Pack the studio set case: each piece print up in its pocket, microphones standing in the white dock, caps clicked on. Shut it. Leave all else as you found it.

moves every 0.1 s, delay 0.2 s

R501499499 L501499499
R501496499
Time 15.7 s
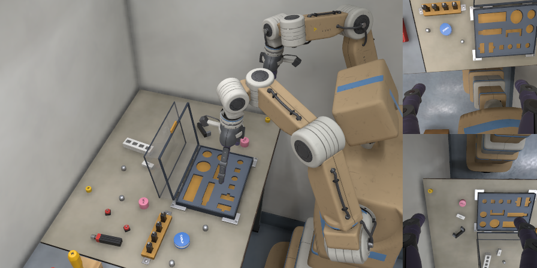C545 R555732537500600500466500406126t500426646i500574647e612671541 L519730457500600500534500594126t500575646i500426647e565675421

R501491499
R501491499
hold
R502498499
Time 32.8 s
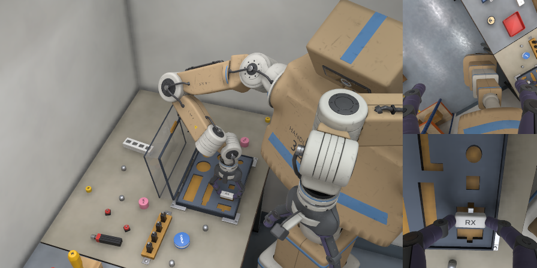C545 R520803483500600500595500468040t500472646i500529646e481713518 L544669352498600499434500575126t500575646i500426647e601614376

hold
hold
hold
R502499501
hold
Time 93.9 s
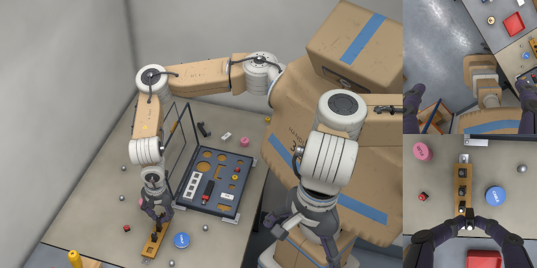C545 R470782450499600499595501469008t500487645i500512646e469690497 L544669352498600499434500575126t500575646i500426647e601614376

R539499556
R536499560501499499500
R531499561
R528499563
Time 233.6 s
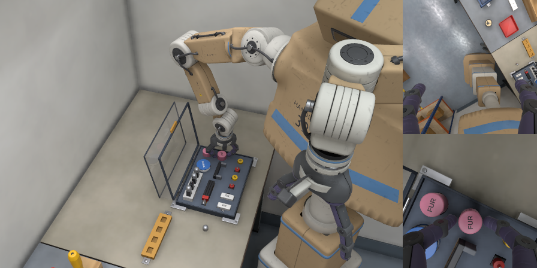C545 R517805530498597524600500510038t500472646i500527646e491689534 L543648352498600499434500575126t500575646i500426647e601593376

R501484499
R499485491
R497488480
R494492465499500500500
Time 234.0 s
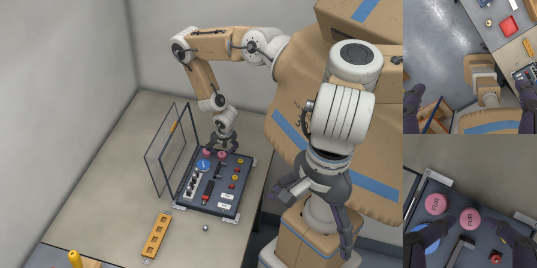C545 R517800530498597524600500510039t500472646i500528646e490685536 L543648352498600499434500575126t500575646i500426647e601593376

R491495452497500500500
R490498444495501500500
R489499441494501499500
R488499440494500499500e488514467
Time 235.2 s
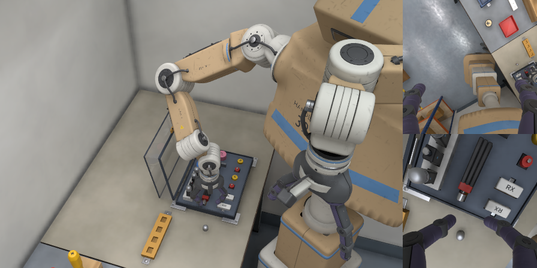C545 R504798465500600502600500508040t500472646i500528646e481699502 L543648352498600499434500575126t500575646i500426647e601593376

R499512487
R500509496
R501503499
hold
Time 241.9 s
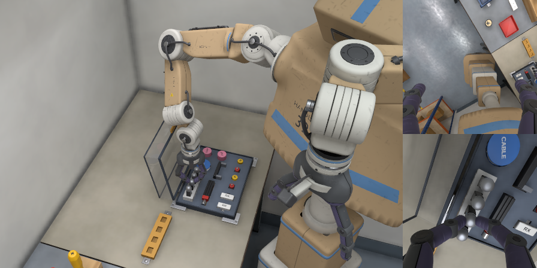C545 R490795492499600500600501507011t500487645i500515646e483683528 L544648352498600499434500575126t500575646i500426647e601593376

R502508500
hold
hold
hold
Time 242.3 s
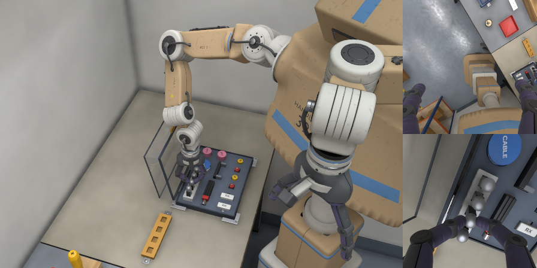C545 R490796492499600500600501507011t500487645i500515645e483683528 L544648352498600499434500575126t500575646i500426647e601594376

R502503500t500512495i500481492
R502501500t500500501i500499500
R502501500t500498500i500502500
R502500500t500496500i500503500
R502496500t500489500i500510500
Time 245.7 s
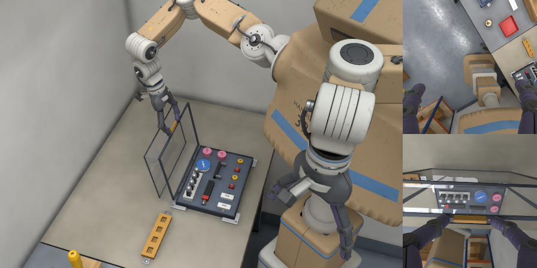C545 R475752516528596491531500595049t500467646i500533646e493654546 L543648352498600499434500575126t500575646i500426647e601593376

R511497497t500515496i500477494
R518497495t500524492i500465487
R524496492
R531497490t500525492i500465487
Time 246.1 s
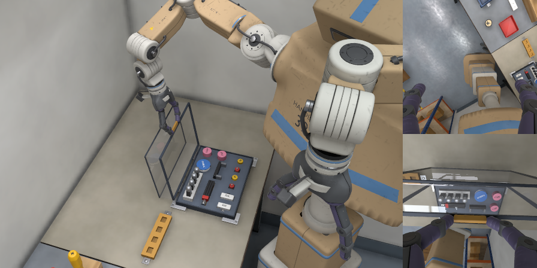C545 R477752515528596491531500595044t500469646i500530646e494653547 L543648352498600499434500575126t500575646i500426647e601593376

R534499489
R538501488
R540504487
R541508487
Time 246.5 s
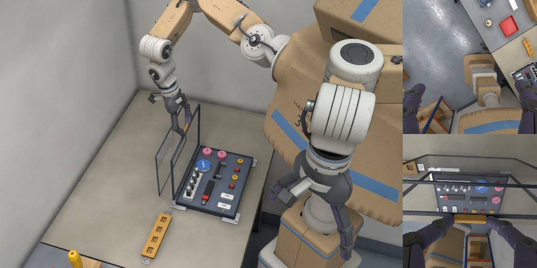C545 R489751511528596491531500595043t500470645i500530646e498649549 L544648352498600499434500575126t500575646i500426647e601593376

R540511487
R539514488
R538516488
R535519489
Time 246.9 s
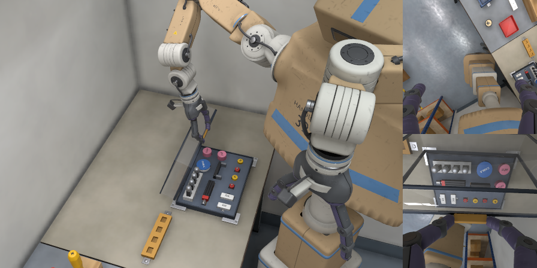C545 R506755506528596491531500595043t500470645i500530646e497651549 L544648352498600499434500575126t500575646i500426647e601593376

R535522489
R533525489501500503500
R532527490502500508500
R529527490503500511500
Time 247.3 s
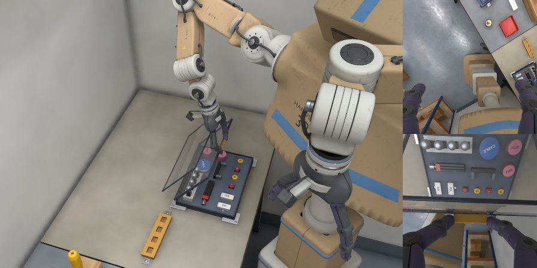C545 R519764501527596491531500595043t500470645i500530646e492660545 L543648352498600499434500575126t500575646i500426647e601593376

R525527492503500512500
R521526493503500511500
R518524494503500511500
R515521495503500510500
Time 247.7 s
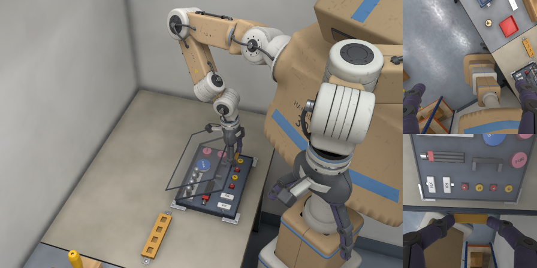C545 R530777498513599496531500595043t500471646i500531646e490679538 L543648352498600499434500575126t500575646i500426647e601593376

R513520495503500509500
R510517496502500507500
R509516497501500506500
R508515497501500506500
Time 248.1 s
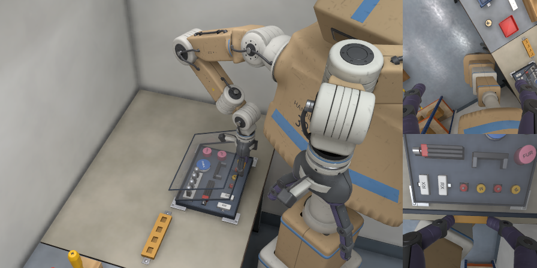C545 R535786496499600501531499595043t500471646i500531646e495694536 L543648352498600499434500575126t500575646i500426647e601593376

R508516498502500507500e521536484
R507516498502499507500e521536479
R507517498502499507500e519533476
R506517498502500507500e517528476
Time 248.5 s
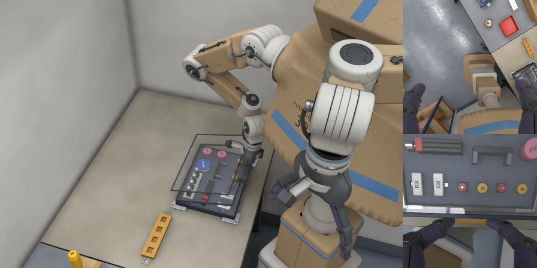C545 R538793495491600504531499595043t500470646i500530646e504708530 L543648352499600499434500575126t500575646i500426647e601593376

R505516498501500507500e513522476
R504514499501499506500e509517479
R503511499501499505500e506512483
R502508499501500504500e504508487
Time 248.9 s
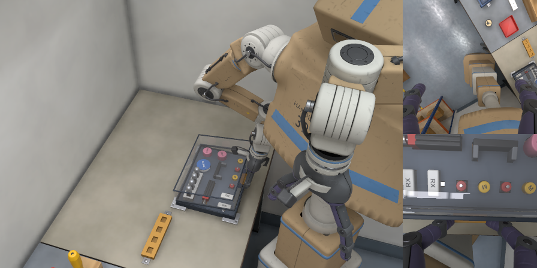C545 R539800495482598506531500595043t500470646i500530646e509717521 L543648352498600499434500575126t500575646i500426647e601593376

R502506499501500503500e502505490
R502504499e500502493
R501502499500500502500e498501494
R501501499e498500495
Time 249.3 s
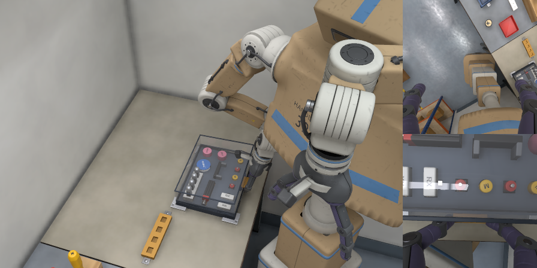C545 R540804495477597508531500595043t500470646i500530646e511720516 L543648352498600499434500575126t500575646i500426647e601594376

Re497500496
R501500499
R501500499500499500500e496499496
Re496499496
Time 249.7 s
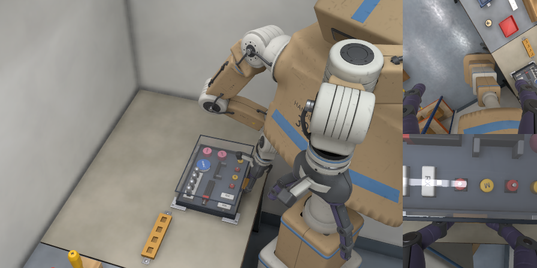C545 R540805495476597508531500595043t500470646i500530646e510720514 L543648352498600499434500575126t500575646i500426647e601593376

R501499499500500501500
R501499499e497499497
R501500499e496498497
R501500499
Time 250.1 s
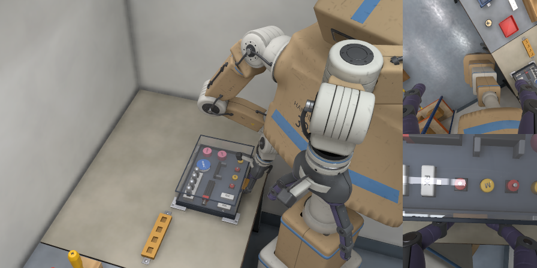C545 R540806495475596508531500595043t500470646i500530646e510721512 L543648352498600499434500575126t500575646i500426647e601593376

hold
hold
R501499499500500501500t500518494i500472491
Rt500506498i500490498
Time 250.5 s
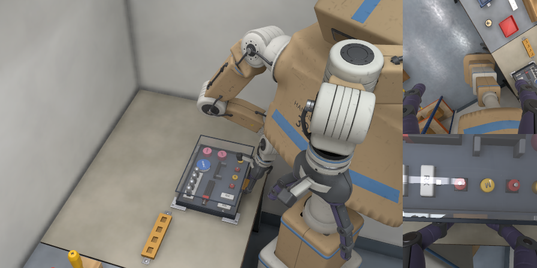C545 R540806495475596508531500595043t500470646i500530646e509721512 L543648352498600499434500575126t500575646i500426647e601593376

Rt500499500i500501500
Rt500497500i500503500
Rt500495500i500504500
Rt500488500i500509500
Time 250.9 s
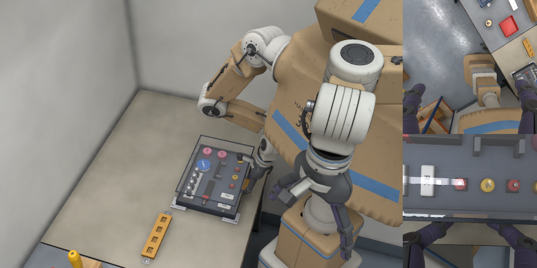C545 R540806495474596509531500595047t500469646i500533646e509721511 L543648352498600499434500575126t500575646i500426647e601594376

Rt500491500i500510500
Ri500506500
Ri500501500
hold
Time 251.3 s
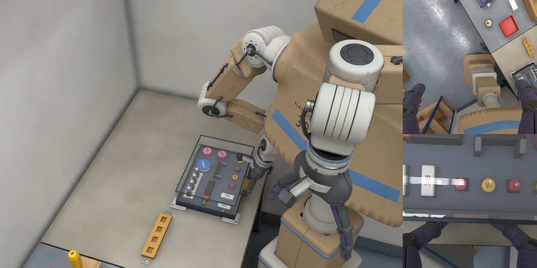C545 R540806495474596508531500595066t500459646i500541646e509721511 L543648352498600499434500575126t500575646i500426647e601594376

R502498500
R506497499500500499500
R510495497499499498500
R510487497498499496500e491500481
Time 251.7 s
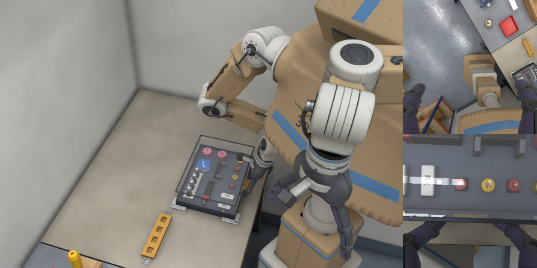C545 R540806494475596508531500595066t500458646i500541646e509721511 L543648352498600499434500575126t500575646i500426647e601594376

R506479498498500495500e488499481
R500472501498500492500e482490498
R497468503498500490500e477481517
R494469504497500491500e476475530
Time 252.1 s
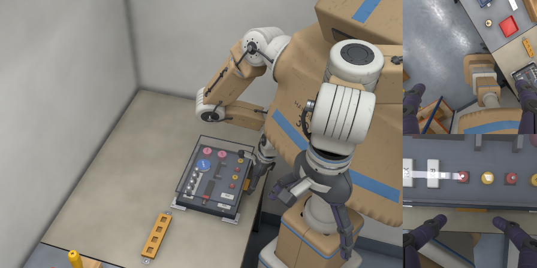C545 R543799493482598505530500595066t500458646i500541646e505720506 L543648352498600499434500575126t500575646i500426647e601593376

R493474502497500492500e477467540
R494477502497500493500e476458544
R494478501497500493500e474449540
R494477501496500493500e474446529
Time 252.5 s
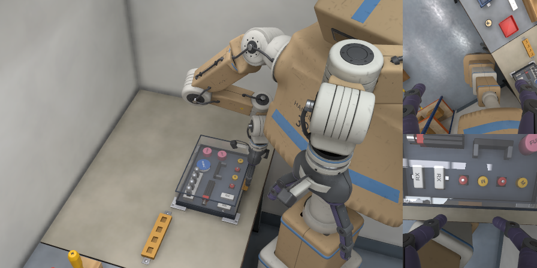C545 R540789495494600502530500595066t500458646i500541646e495707520 L543648352498600499434500575126t500575646i500426647e601594376

R493476504497500492500e475447519
R494477506498500492500
R493478508498500492500
R491477508498500491500e496457521
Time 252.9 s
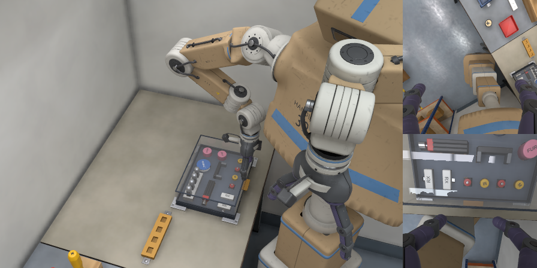C545 R536780494504600497530501595066t500458646i500541646e486688528 L543648352498600499434500575126t500575646i500426647e601593376

R486474508497500489500e506451531
R484474509498500489500e513456531
R487479508499501491500
R490485506499500494500
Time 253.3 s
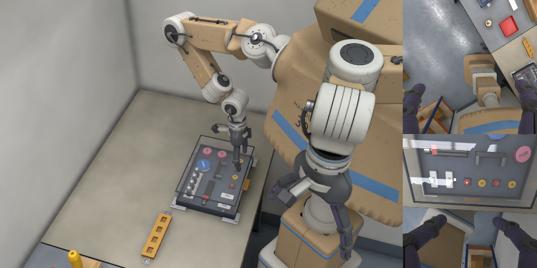C545 R531770497517598493530502595066t500458646i500541646e487670539 L543648352498600499434500575126t500575646i500426647e601593376

R494491503500500496500
R497496501500500498500
hold
R501499500
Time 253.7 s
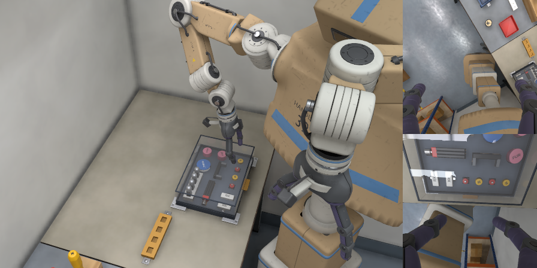C545 R528766499523597492530501595066t500458646i500541646e491664544 L543648352498600499434500575126t500575646i500426647e601593376

hold
hold
hold
hold
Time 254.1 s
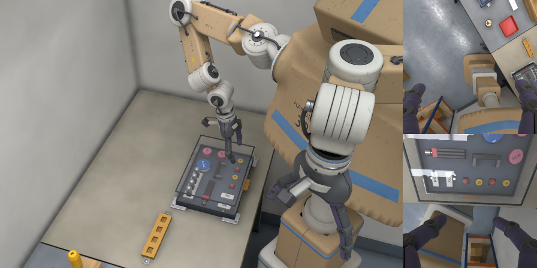C545 R527766499523597492531501595066t500458646i500541646e491664544 L543648352498600499434500575126t500575646i500426647e601593376

hold
hold
hold
hold
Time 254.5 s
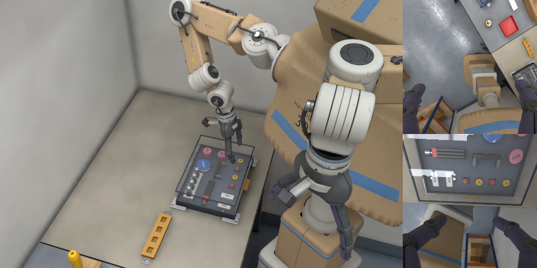C545 R527766499523597492531501595066t500458646i500541646e491664544 L543648352498600499434500575126t500575646i500426647e601593376

done
